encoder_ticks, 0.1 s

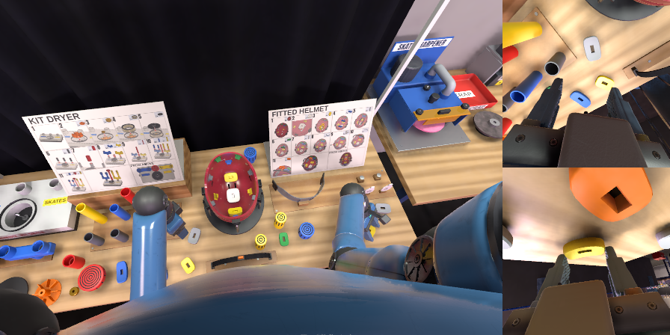R joints 31 3 63 -40 -79 -66, 268 -496 28, -44 -48 -76, 74 -68 0, 53. L joints -3 -15 120 0 -105 -43, 339 200 183, -1 0 -100, -72 -70 0, 65. Torso joints 837. Base. Head -8 61. Camera 95 -9 965, 48 -7 -88, -14 -99 0
2405,2086,2763,1589,1153,1297,53,2009,1881,3408,2048,852,1564,65,837,0,0,2048,1956,2745

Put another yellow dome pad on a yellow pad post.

2404,2082,2775,1593,1148,1292,43,2009,1881,3408,2048,852,1564,65,837,0,0,2048,1957,2744
